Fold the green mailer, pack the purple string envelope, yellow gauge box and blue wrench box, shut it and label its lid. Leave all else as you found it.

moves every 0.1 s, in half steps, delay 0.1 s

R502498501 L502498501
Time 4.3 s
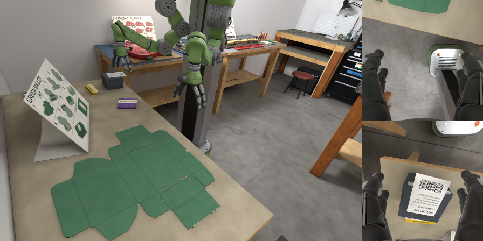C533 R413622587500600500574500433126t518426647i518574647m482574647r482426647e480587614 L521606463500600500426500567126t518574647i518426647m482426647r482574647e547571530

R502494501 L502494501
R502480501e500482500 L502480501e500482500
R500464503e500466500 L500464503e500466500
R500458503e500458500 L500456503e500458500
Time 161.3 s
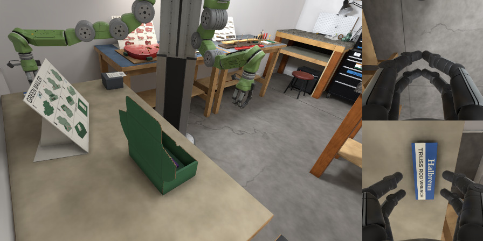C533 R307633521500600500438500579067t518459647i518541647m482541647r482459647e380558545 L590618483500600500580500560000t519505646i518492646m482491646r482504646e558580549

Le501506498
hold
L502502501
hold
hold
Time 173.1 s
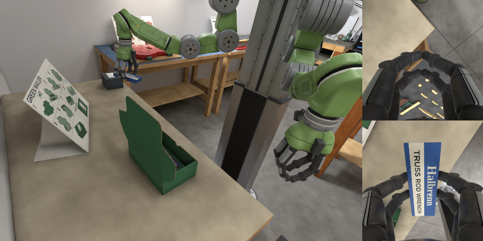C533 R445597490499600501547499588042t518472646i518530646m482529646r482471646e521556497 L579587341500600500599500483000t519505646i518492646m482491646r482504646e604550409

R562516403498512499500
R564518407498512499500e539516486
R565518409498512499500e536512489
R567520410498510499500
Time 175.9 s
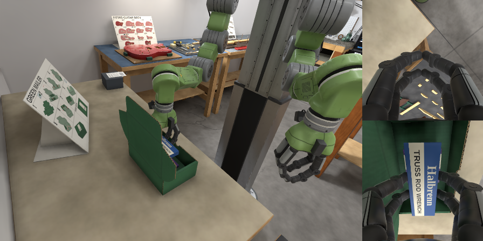C533 R494619397500600500578500563042t518472646i518530646m482529646r482471646e529568465 L579588341500600500599500483000t519505646i518492646m482491646r482504646e604550409

hold
hold
R500538503
R500574503
R500580503
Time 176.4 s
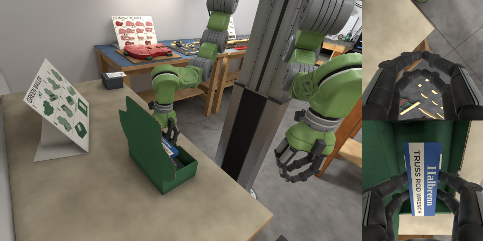C533 R494624397500600501578500563042t518472646i518530646m482529646r482471646e529571465 L579588341500600500599500483000t519505646i518492646m482491646r482504646e604550409

R502558501
R500540503
R502526504
R500512503
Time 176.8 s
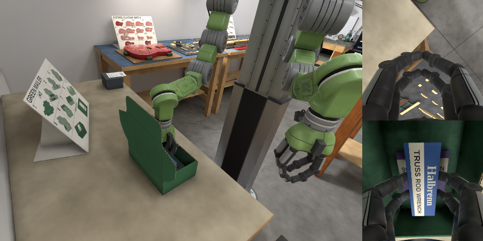C533 R494635397500600501578499563042t518472646i518530646m482529646r482471646e529572465 L579588341500600500599500483000t519505646i518492646m482491646r482504646e604550409

hold
hold
hold
R502500501t500517495i500474492m500475493r500525492
Rt500501500i500499500m500499500r500501500
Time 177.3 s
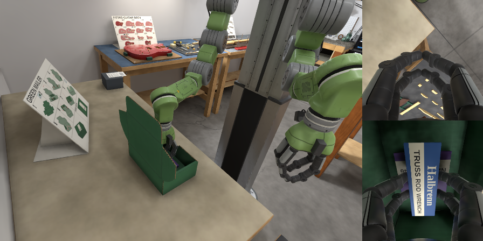C533 R494637397500600500578500563042t518472646i518530646m482530646r482471646e529573466 L579588341500600500599500483000t519505646i518492646m482491646r482504646e604550409

Rt500499500i500501500m500501500r500499500
R500498503t500499500i500501500m500501500r500499500
Rt500499500i500501500m500501500r500499500
Rt500498500i500501500m500501500r500499500
Rt500492500i500507500m500507500r500492500
Rt500492500i500508500m500507500r500491500
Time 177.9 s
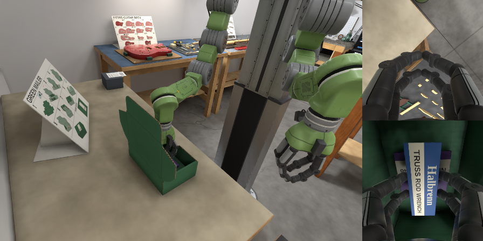C533 R494637397500600500578500563053t518466646i518535646m482534646r482467646e529573466 L579588341500600500599500483000t519505646i518492646m482491646r482504646e604550409

Ri500505500r500494500
Rm500502500
R500490503
R500474503
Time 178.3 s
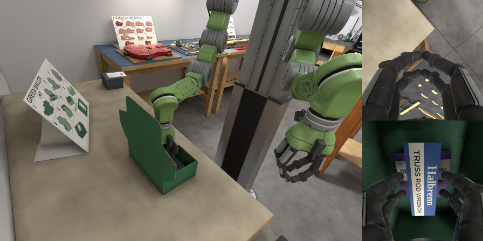C533 R494637397500600500578500563063t518461646i518540646m482539646r482461646e529573466 L579588341500600500599500483000t519505646i518492646m482491646r482504646e604550409

R502456504
R506442508
R511430509
R512426510
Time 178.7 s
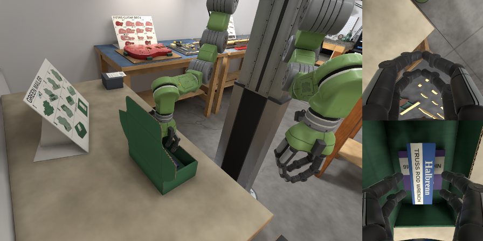C533 R495627398500600500578500563063t518460646i518540646m482539646r482461646e530572466 L579588341500600500599500483000t519505646i518492646m482491646r482504646e604550409

R509440508
R503470505
hold
hold
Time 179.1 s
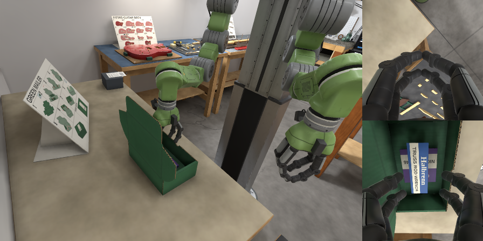C533 R497617399500600500578500563063t518460646i518540646m482539646r482461646e530569467 L579588341500600500599500483000t519505646i518492646m482491646r482504646e604550409

hold
Rt501505500i500494500m500494500r500506500 L482500506502516501500t500500499i500502499m500501499r500499499
Rt501511500i500489500m500489500r500511500e498498499 L462500510503536503500t500508500i500494500m500494500r500508500e488510487
Rt500512500i500488500m500488500r500512500 L443500511503552505500t500517501i500485501m500486501r500518501
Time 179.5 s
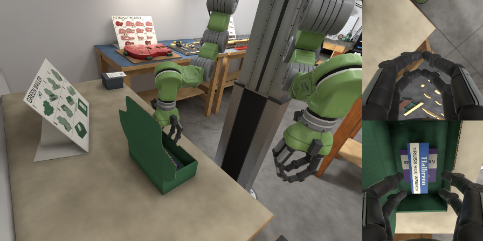C533 R497617399500600500578500563054t519465646i518535646m482535647r482465646e530569467 L575588342500600501596501471000t519507646i518492646m482490646r482506646e603551408

Ri500492500m500493500r500507500 L430500511505562507500t500518501i500483501m500484501r500520501
Rt500508498i500487497m500487497r500513497 L424500514505568507500
R499496504t500501500i500499500m500498500r500502500 L424502514503568508500r500507500
R489484519497500497500t500502500i500496499m500496499r500504499 L424500514502568510500t500501500i500498500m500498500r500502500
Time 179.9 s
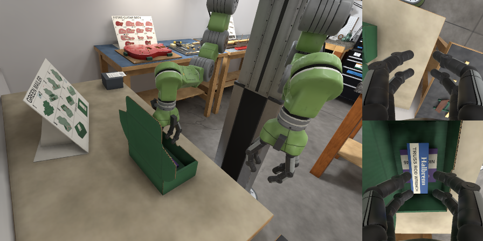C533 R496617399500600500578500563031t518476645i518523645m482523645r482477645e530569467 L559588344497600506572506430034t519525647i518476647m482475647r482525647e598551404

R475470539495498496500t500515496i500480493m500480493r500520493 L426500516504566511500
R460458558492498493500t500500501i500500501m500500501r500500501e494494516 L426500516502566513500m500501500e470492480
R453448570492498491500t500505499i500493499m500493499r500507499e492498519 L426500516502568513500t500499500i500501500r500499500e469488481
R447444573492498491500t500493503i500511504m500511504r500489504e487498515 L424500514500568513500e467488483
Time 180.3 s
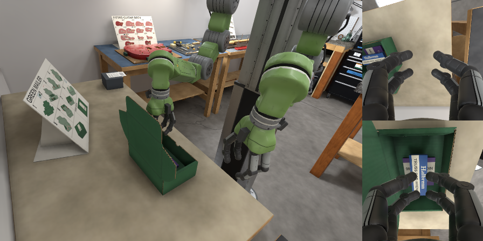C533 R490610407503600496577500563019t518481645i518516644m482515644r482485644e529569471 L545589346494599510535512407034t519525647i518475647m482475647r482525647e593551400

R445444574492498491500e485498514 L424502514498566514500e466488481
R441444568492498491500 L424500511500566516500
R437444562492498491500t500498500 L426500513500566516500
R428450544494498492500e481464510 L426500513498566517500e462490483
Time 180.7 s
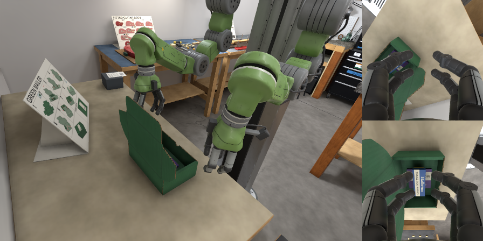C533 R479599422510599490576499564031t518477647i518523646m482523647r482477646e525567477 L529589349491598515485514402032t519524647i518476647m482476647r482524647e586548396

R419456520494498492500e474478499 L426502513497566519500e462490483
R412468485495498490500 L426502513496566520500
R416482460495498490500 L427502511497562519500
R433490453494500495500 L441500507497552516500
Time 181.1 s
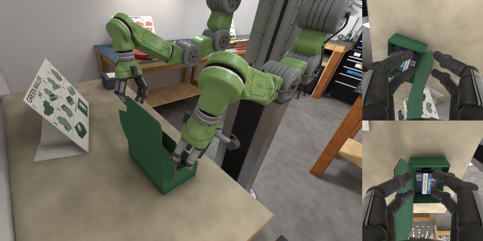C533 R462591423516597485575497566032t518476646i518524647m482523647r482476647e513557476 L513590352487597519440508421032t519524647i518476647m482476647r482524647e577547392

R456496462494500498500 L458500506497538513500
R482496482 L482498506498520509500
hold
R506496502
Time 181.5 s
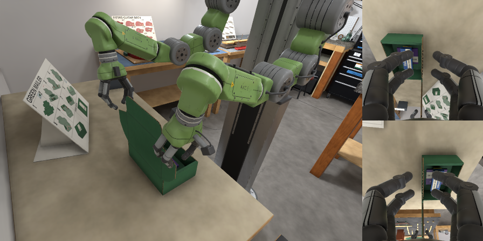C533 R453591416519597482575497566032t518476646i518524647m482523647r482476647e502553470 L505590353486597522422503437032t519524647i518476647m482476647r482524647e571547390

hold
L500500500
hold
hold
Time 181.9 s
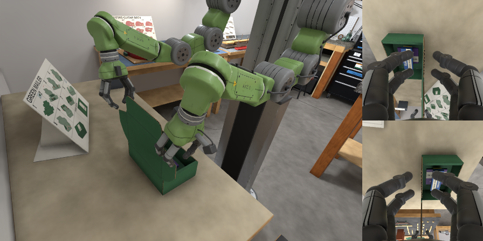C533 R453590416518597482575498566032t518476646i518524647m482523647r482476647e502554470 L505590353485597522422502437032t519524647i518476647m482476647r482524647e571547390

L502500501
L502498501
hold
hold
